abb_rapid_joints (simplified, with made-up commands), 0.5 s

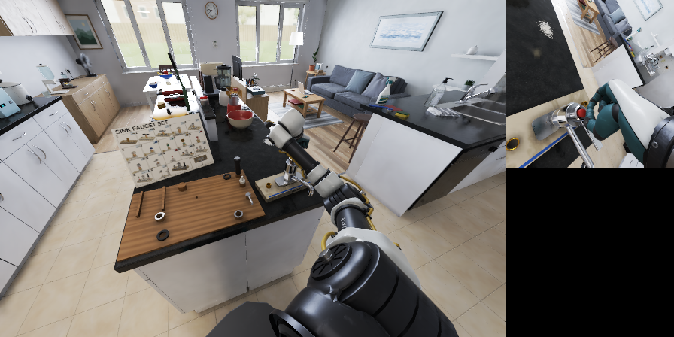R joints 23 58 91 20 -102 59, 406 -637 189, -10 -3 -99, 31 -95 0, 0, tips 17 40 106, 19 50 107, 7 45 63, -10 43 56, -22 42 51. Torso joints 419. Base. Head -42 38. Camera 58 -64 624, 58 -52 -63, -67 -74 0
MoveAbsJ [22.6,57.6,90.9,19.7,-102.4,58.9], v10, fine, tool0;
g_MoveTo 0.0;
Set_thumb [17.5,40.3,106.2];
Set_index [19.5,49.9,107.3];
Set_middle [6.7,44.6,63.0];
Set_ring [-10.2,43.1,56.0];
Set_little [-21.9,41.7,51.0];
Set_torso [419.5];
Set_base [0.0,0.0,0.0];
Set_head [-42.0,38.4];

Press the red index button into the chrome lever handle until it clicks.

MoveAbsJ [21.1,57.0,90.4,19.3,-100.7,59.6], v30, fine, tool0;
Set_thumb [17.6,40.4,105.0];
Set_index [19.6,50.7,107.1];
Set_middle [6.7,44.6,64.4];
Set_ring [-10.1,42.9,57.2];
Set_little [-21.3,41.7,52.2];
Set_base [0.1,0.0,0.0];
